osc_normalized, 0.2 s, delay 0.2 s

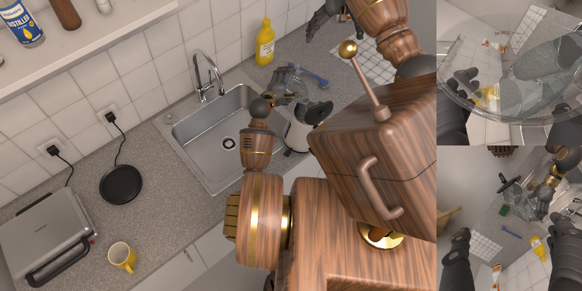R 667 42 1459, 0 0 -100, 0 100 0, 126, tips 0 -75 145, 23 74 147, 0 74 147, -23 74 147. L 724 149 1173, 84 -42 -33, -44 -20 -87, 105, tips 0 66 145, 23 -58 147, 0 -57 147, -23 -54 147. Camera -159 215 2133, 51 15 -85, 15 -99 -8

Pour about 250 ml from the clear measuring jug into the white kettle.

[0.001, 0.005, -0.002, 0.000, 0.000, 0.001, -1.00, 0.000, 0.000, 0.000, 0.000, 0.000, 0.000, 0.000, 0.000, 0.000, 0.000, 0.000, 0.000, -0.005, 0.009, 0.010, 0.015, -0.021, 0.002, -0.44, 0.000, 0.000, 0.000, 0.000, 0.000, 0.000, 0.000, 0.000, 0.000, 0.000, 0.000, 0.000]
